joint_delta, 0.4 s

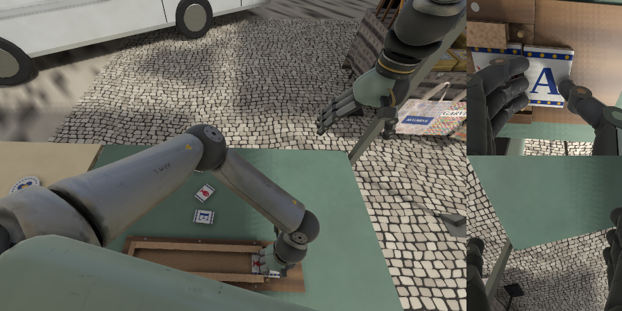R joints 132 28 -123 101 -72 33 68, 532 -176 453, 0 0 -100, 0 100 0, 126, tips 0 -75 145, 23 74 147, 0 74 147, -23 74 147. L joints 68 -10 -121 90 -64 -21 -67, 286 -86 30, -1 1 -100, 20 -98 -2, 30, tips 0 24 144, 23 -24 146, 0 -24 146, -23 -24 146. Torso joints 911. Base. Head 14 53. Camera 127 16 809, 58 15 -80, 24 -97 0

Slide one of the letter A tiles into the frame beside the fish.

R500500500499500500500500 L504534491542508483504485t500479492i500511497m500512496r500511496 B500500500 E499500
